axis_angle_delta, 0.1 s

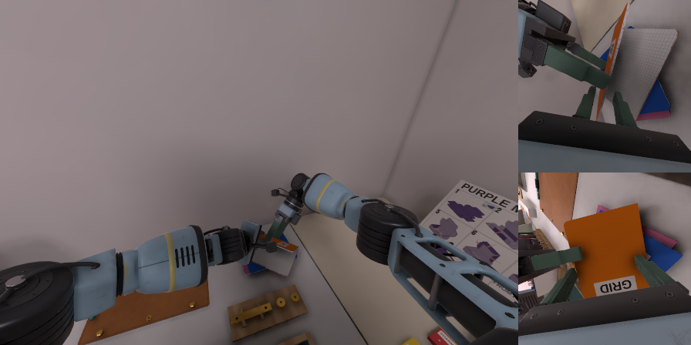R 603 -218 76, -24 62 -75, 55 -55 -63, 104. L 598 -164 90, 54 -54 -65, -46 45 -76, 32. Base. Camera 169 -27 596, 83 -27 -49, -31 -95 0

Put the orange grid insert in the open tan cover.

right position: -0.1 -0.1 -1.0; rotation: 0.27 0.96 -0.04 0.7; gripper: 10.3
left position: 0.5 -0.3 -0.3; rotation: -0.04 0.19 0.98 0.1
base: 0.0 0.0 0.0
